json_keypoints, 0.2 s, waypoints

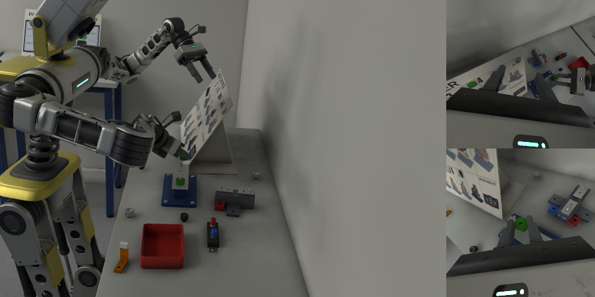R 376 147 132, 45 63 -63, 81 -59 0, 26. L 393 354 329, 66 -34 -67, -46 -89 0, 62. Base. Camera 681 -1250 821, -12 90 -42, 98 17 8
{"right": {"points": [321.3, 71.4, 207.5, 357.2, 160.7, 132.1, 394.6, 133.6, 132.0]}, "left": {"points": [313.4, 395.3, 409.4, 373.8, 317.8, 329.2, 411.6, 391.0, 329.1]}, "base": [0.0, 0.0, 0.000]}

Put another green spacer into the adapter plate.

{"right": {"points": [311.9, 105.8, 199.0, 354.4, 189.6, 123.6, 371.1, 178.7, 123.6]}, "left": {"points": [313.3, 395.4, 409.3, 373.7, 317.7, 329.2, 411.5, 390.9, 329.1]}}
